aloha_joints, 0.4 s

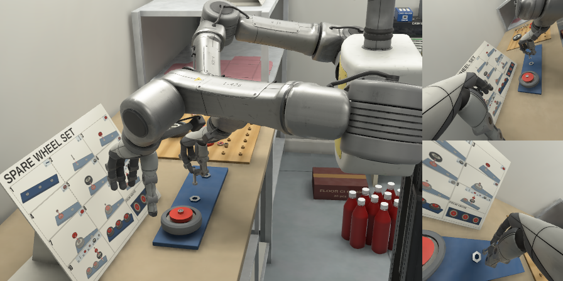R joints 107 14 -91 99 -107 97 -44, 485 94 96, 6 -3 -100, 86 -50 6, 0, tips 18 43 122, 19 62 124, 7 48 68, -12 47 60. L joints 57 111 -51 121 124 -51 -22, 501 443 231, 0 0 -100, -71 70 0, 104, tips 9 10 133, 25 -112 135, 6 -113 135, -11 -113 131. Torso joints 654. Base. Camera 186 1227 708, 20 -89 -41, -98 -20 -4
[0.995, 1.946, -0.887, 2.104, 2.159, -0.890, -0.392, 1.00, 0.009, 0.010, 0.133, 0.025, -0.112, 0.135, 0.006, -0.113, 0.135, -0.011, -0.113, 0.131, 1.860, 0.250, -1.587, 1.730, -1.866, 1.700, -0.770, 0.00, 0.018, 0.043, 0.122, 0.019, 0.062, 0.124, 0.007, 0.048, 0.068, -0.012, 0.047, 0.060, 0.654, 0.000, 0.000, 0.000]

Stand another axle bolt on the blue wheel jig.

[0.995, 1.946, -0.887, 2.104, 2.159, -0.890, -0.392, 1.00, 0.009, 0.010, 0.133, 0.025, -0.112, 0.135, 0.006, -0.113, 0.135, -0.011, -0.113, 0.131, 1.826, 0.237, -1.626, 1.737, -1.927, 1.648, -0.796, 0.00, 0.017, 0.049, 0.120, 0.021, 0.056, 0.121, 0.007, 0.048, 0.067, -0.012, 0.047, 0.060, 0.654, 0.000, 0.000, 0.000]
